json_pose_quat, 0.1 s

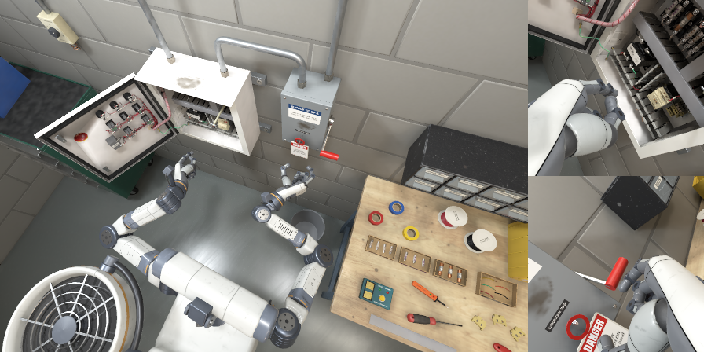R 562 -57 360, 98 21 -4, 21 -98 0, 38, tips 15 10 114, 15 83 115, 6 44 74, -10 41 66, -21 39 60. L 453 291 352, 79 -40 -45, -31 -91 28, 0, tips 33 -78 95, 29 -110 121, 5 -40 64, -10 -38 59, -22 -37 55. Camera 155 -160 1238, 34 22 -92, 37 -93 -8
{"right": {"position": [0.562, -0.057, 0.360], "rotation": [0.074, -0.716, -0.075, -0.690], "gripper": 0.038, "thumb": [0.015, 0.010, 0.114], "index": [0.015, 0.083, 0.115], "middle": [0.006, 0.044, 0.074], "ring": [-0.010, 0.041, 0.066], "little": [-0.021, 0.039, 0.060]}, "left": {"position": [0.453, 0.291, 0.352], "rotation": [0.200, 0.850, -0.067, 0.483], "gripper": 0.000, "thumb": [0.033, -0.078, 0.095], "index": [0.029, -0.110, 0.121], "middle": [0.005, -0.040, 0.064], "ring": [-0.010, -0.038, 0.059], "little": [-0.022, -0.037, 0.055]}}

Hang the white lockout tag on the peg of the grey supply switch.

{"right": {"position": [0.543, -0.065, 0.361], "rotation": [0.090, -0.711, -0.095, -0.690], "index": [0.014, 0.083, 0.115], "ring": [-0.010, 0.041, 0.065], "little": [-0.021, 0.039, 0.059]}, "left": {"position": [0.453, 0.292, 0.352], "ring": [-0.010, -0.037, 0.060], "little": [-0.022, -0.038, 0.055]}}
